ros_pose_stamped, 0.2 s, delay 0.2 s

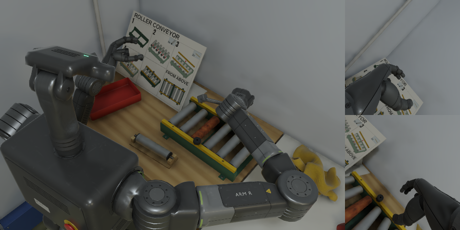R 576 -192 181, 32 2 -95, 94 13 32, 64, tips 15 6 124, 24 83 126, 6 87 125, -10 40 66, -21 39 59. L 523 203 319, 78 -62 -2, -61 -76 -20, 64, tips 15 -6 124, 24 -83 126, 6 -87 125, -10 -40 67, -21 -39 59. Base. Camera -247 -435 1026, 58 36 -73, 54 -84 1
right_pose: {position: {x: 0.5761, y: -0.1920, z: 0.1814}, orientation: {x: 0.650, y: 0.742, z: 0.113, w: 0.116}}
right_gripper: {position: 0.0637}
right_thumb: {thumb_x: 0.0151, thumb_y: 0.0065, thumb_z: 0.1244}
right_index: {index_x: 0.0236, index_y: 0.0834, index_z: 0.1256}
right_middle: {middle_x: 0.0060, middle_y: 0.0869, middle_z: 0.1253}
right_ring: {ring_x: -0.0099, ring_y: 0.0401, ring_z: 0.0665}
right_little: {little_x: -0.0211, little_y: 0.0390, little_z: 0.0592}
left_pose: {position: {x: 0.5227, y: 0.2035, z: 0.3188}, orientation: {x: 0.647, y: -0.301, z: 0.681, w: 0.165}}
left_gripper: {position: 0.0636}
left_thumb: {thumb_x: 0.0152, thumb_y: -0.0065, thumb_z: 0.1244}
left_index: {index_x: 0.0236, index_y: -0.0834, index_z: 0.1256}
left_middle: {middle_x: 0.0058, middle_y: -0.0868, middle_z: 0.1253}
left_ring: {ring_x: -0.0102, ring_y: -0.0403, ring_z: 0.0666}
left_little: {little_x: -0.0211, little_y: -0.0387, little_z: 0.0594}
base: {forward: 0.0000, left: 0.0000, turn_left: 0.000}

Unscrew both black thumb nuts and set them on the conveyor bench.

right_pose: {position: {x: 0.6088, y: -0.1611, z: 0.1657}, orientation: {x: 0.664, y: 0.731, z: 0.116, w: 0.104}}
right_gripper: {position: 0.0494}
right_thumb: {thumb_x: 0.0152, thumb_y: 0.0153, thumb_z: 0.1243}
right_index: {index_x: 0.0236, index_y: 0.0794, index_z: 0.1256}
right_middle: {middle_x: 0.0060, middle_y: 0.0792, middle_z: 0.1254}
right_ring: {ring_x: -0.0099, ring_y: 0.0402, ring_z: 0.0655}
right_little: {little_x: -0.0209, little_y: 0.0390, little_z: 0.0591}
left_pose: {position: {x: 0.5068, y: 0.1557, z: 0.2914}, orientation: {x: 0.641, y: -0.449, z: 0.609, w: 0.126}}
left_gripper: {position: 0.0494}
left_thumb: {thumb_x: 0.0152, thumb_y: -0.0153, thumb_z: 0.1243}
left_index: {index_x: 0.0236, index_y: -0.0794, index_z: 0.1256}
left_middle: {middle_x: 0.0058, middle_y: -0.0792, middle_z: 0.1253}
left_ring: {ring_x: -0.0102, ring_y: -0.0405, ring_z: 0.0661}
left_little: {little_x: -0.0207, little_y: -0.0387, little_z: 0.0594}
